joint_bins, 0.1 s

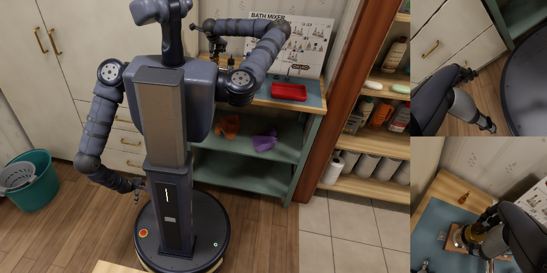R joints 108 26 -104 103 68 -83 97, 570 -78 976, 0 2 -100, 95 -31 -1, 28, tips 16 17 125, 16 76 125, 6 45 63, -10 43 56, -22 42 51. L joints -46 13 -13 74 52 15 -36, 68 242 409, 0 0 -100, -100 0 0, 96, tips 15 12 123, 21 -106 124, 4 -106 125, -13 -107 122, -28 -104 102. Torso joints 627. Base. Camera -770 -228 1673, 72 10 -68, 16 -99 1

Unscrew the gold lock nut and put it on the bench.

129 118 126 116 138 114 151 54 128 130 128 128 126 128 128 128 132 128 127 132 128 127 132 128 128 128 128 128 128 128 255 128 128 128 128 128 128 128 128 128 128 128 128 128 128 128 128 128 128 128
